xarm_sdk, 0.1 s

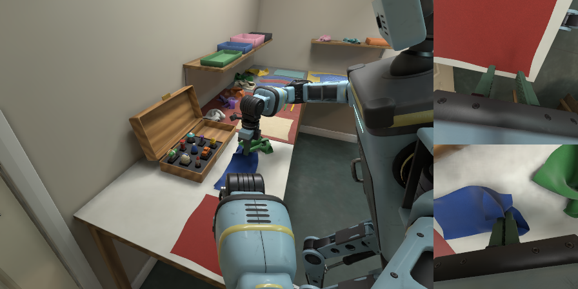R 457 -163 859, -1 1 -100, -13 -99 -1, 2. L 364 272 862, 0 0 -100, -100 0 0, 38. Base. Camera 306 574 1374, 31 -78 -55, -92 -38 3
right.set_servo_cartesian([457.5, -163.2, 858.8, -179.7, 0.5, -7.4])
right.set_gripper_position(17)
left.set_servo_cartesian([364.3, 272.3, 861.8, -179.9, 0.1, -89.9])
left.set_gripper_position(292)
base.move(0.0, 0.0, 0.0)

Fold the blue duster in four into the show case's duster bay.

right.set_servo_cartesian([458.6, -161.5, 866.7, -179.6, 0.6, -7.4])
right.set_gripper_position(0)
left.set_servo_cartesian([364.3, 272.3, 861.7, -179.9, 0.1, -90.0])
